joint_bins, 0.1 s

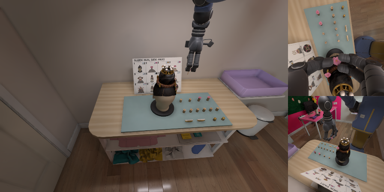R joints 131 21 -126 94 -73 41 -25, 785 -127 331, -9 -1 -100, -100 1 9, 10, tips 0 -18 159, 15 14 160, -15 15 160. Torso joints 584. Base. Camera 139 12 657, 73 15 -66, 20 -98 0

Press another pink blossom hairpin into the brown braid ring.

131 128 132 133 129 128 137 0 128 128 128 128 128 128 128 128 128 128 128 128 128
